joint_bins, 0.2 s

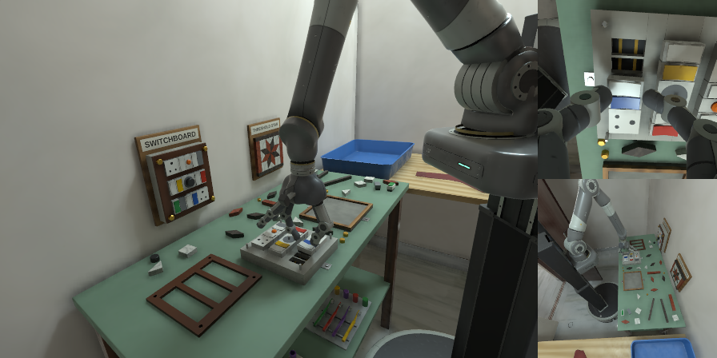R joints -8 37 -14 128 24 21 2, 464 -36 904, 0 0 -100, 79 -62 0, 32, tips 0 -29 176, 30 125 157, 0 27 178, -30 125 157. Torso joints 870. Base. Camera 532 602 1291, 2 -94 -33, -100 0 -8

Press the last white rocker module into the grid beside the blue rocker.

128 129 128 128 128 128 128 33 128 128 126 128 128 128 128 126 126 128 128 128 128 128 128 128
